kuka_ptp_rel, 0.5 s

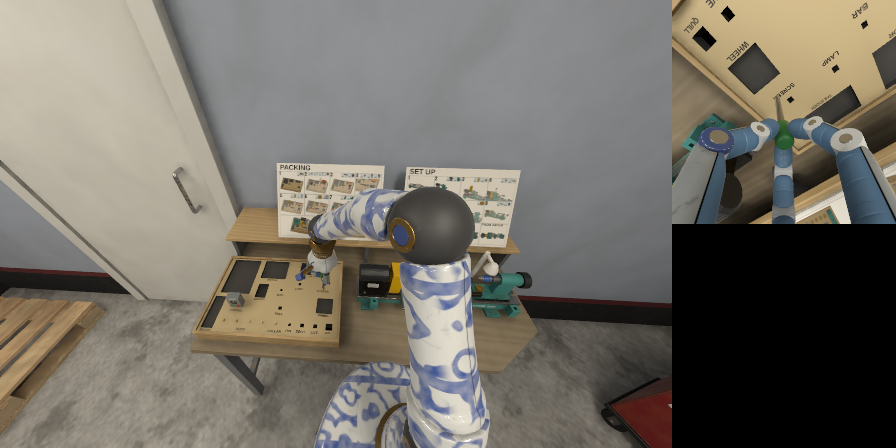R joints -15 26 19 110 -16 37 21, 466 232 177, 14 6 -99, 92 37 15, 12, tips 0 -14 146, 11 7 146, -13 7 146. Torso joints 580. Base. Head 4 42. Camera 24 157 811, 74 5 -67, 7 -100 0

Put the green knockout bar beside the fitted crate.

PTP_REL {A1 -8.64, A2 12.01, A3 3.77, A4 -17.45, A5 -5.41, A6 7.31, A7 -0.43}
GRIP(0.0)
SET_thumb({thumb_x 0.0, thumb_y -1.3, thumb_z 0.5})
SET_middle({middle_x -1.0, middle_y 0.5, middle_z 1.0})
